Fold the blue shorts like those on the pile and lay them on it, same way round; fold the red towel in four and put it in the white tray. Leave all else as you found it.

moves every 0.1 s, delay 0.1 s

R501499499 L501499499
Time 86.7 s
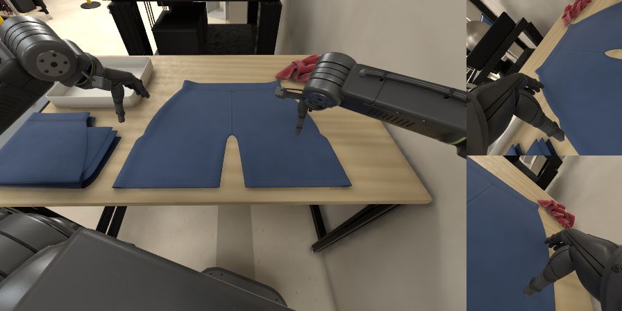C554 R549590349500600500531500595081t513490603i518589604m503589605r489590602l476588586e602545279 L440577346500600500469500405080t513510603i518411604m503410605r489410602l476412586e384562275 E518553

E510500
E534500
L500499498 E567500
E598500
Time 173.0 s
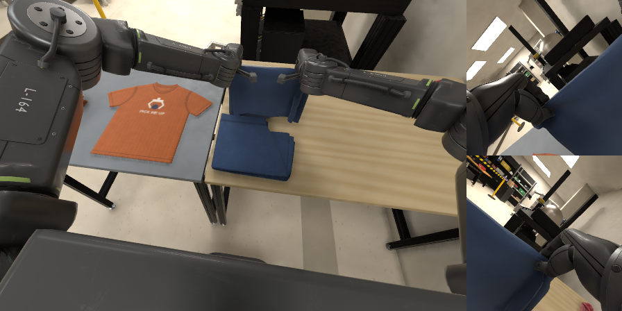C559 R554596390507586550512449585002t512528604i518542605m503542607r489539603l477540592e598551293 L506596396509586550485551415003t514475604i518460605m503460607r490461603l477428592e440537317 E508558

R496522482 L495522482e495511500
R495520481 L495520481e492517500
R495518480 L495518480e488520499
R494516479 L494516479
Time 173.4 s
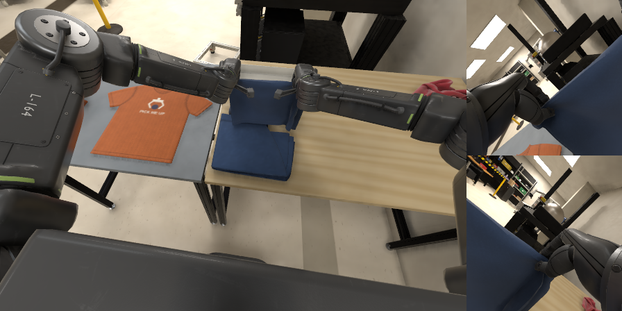C559 R553604384507587550512450586002t512528604i518542605m503542607r489539603l477540592e599555291 L504604391509586549485550415003t514475604i518460605m503460607r490461603l477428592e438541317 E508558

R494514478 L493514478
R493513477 L493513477
R493512476 L493512476
R493511475 L493510475
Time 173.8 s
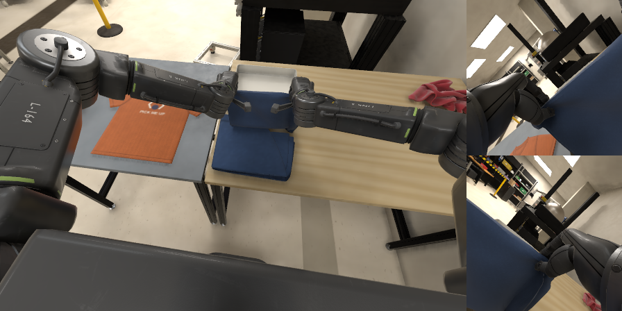C559 R551611376507586550512450586002t512528604i518542605m503542607r489539603l477540592e602560289 L502611383509586550485550415003t514475604i518460605m503460607r490461603l477428592e433547317 E508558

R493508475 L492508475
R493507476e503503497 L493506476e493502498
R494504480 L494504480
R495502485 L495502485
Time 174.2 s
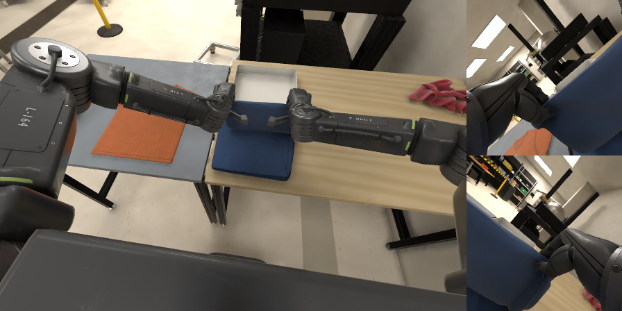C559 R548614368507586550512450586002t512528604i518542605m503542607r489539603l477540592e603562287 L500614374509586550485550415003t514475604i518460605m503460607r490461603l477428592e429549316 E508558

R497501491 L497501491
hold
hold
hold
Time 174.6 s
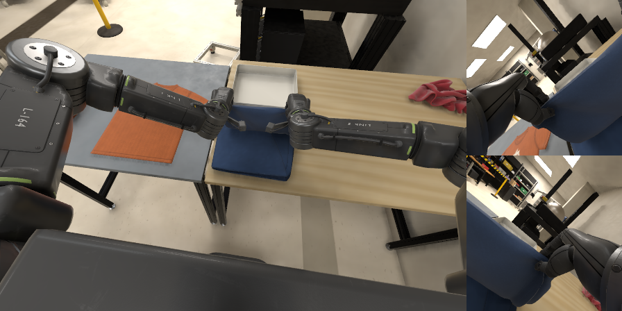C559 R548615365507587550512450586002t512528604i518542605m503542607r489539603l477540592e604562287 L499615372509587549485550415003t514475604i518460605m503460607r490461603l477428592e428549315 E508558

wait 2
R498501494 L498501494
R497503488 L497503488
R496506482 L495506482
R495509478 L494508478e497504499
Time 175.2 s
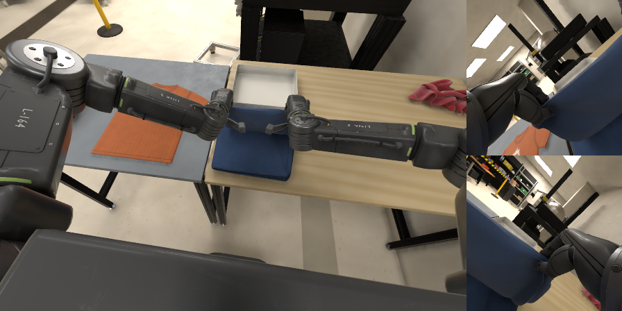C559 R547615364507587550512450586002t512528604i518542605m503542607r489539603l477540592e604562287 L499615370509587549485550415003t514475604i518460605m503460607r490461603l477428592e428549315 E508558

R494511475e501508497 L494511475e496507498
R494512475 L494512475e494512497
R494513476500500499500 L494513476e491519495
R495515476 L494514476499500501500e491522494
